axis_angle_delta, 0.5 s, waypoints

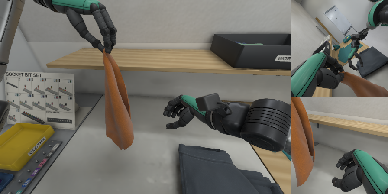R 418 -19 1037, 10 57 -81, 96 14 22, 29, tips 15 25 125, 21 68 125, 4 69 125, -12 69 122, -27 71 110. L 447 162 1240, -1 -34 -94, 2 94 -34, 0, tips 17 -45 122, 22 -57 125, 4 -52 124, -13 -50 122, -28 -53 109. Base. Head 8 28. Camera 147 13 1311, 81 12 -58, 14 -99 -2

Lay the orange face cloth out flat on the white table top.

right position: 1.7 6.8 2.8; rotation: 0.63 0.09 -0.77 33.2; gripper: 2.9; thumb: 0.0 0.0 0.0; index: 0.0 0.0 0.0; middle: 0.0 0.0 0.0; ring: 0.0 0.0 0.0; little: 0.0 0.0 0.0
left position: 0.0 0.0 0.0; thumb: 0.0 -1.6 -0.8; index: -0.2 1.4 -0.6; middle: 0.1 0.3 -0.1; ring: 0.0 0.0 0.0; little: 0.0 0.0 0.0
base: 0.0 0.0 0.0
